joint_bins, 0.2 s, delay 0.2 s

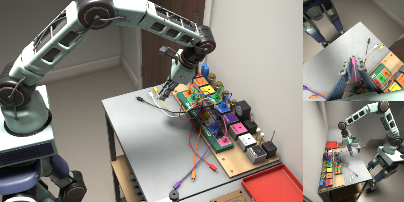R joints 20 40 19 86 4 76 17, 494 9 160, -33 28 -90, 39 91 15, 11. Torso joints 398. Base. Camera 159 -909 1009, 22 71 -67, 95 -30 0

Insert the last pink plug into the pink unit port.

138 121 127 135 123 106 107 0 128 128 128 128
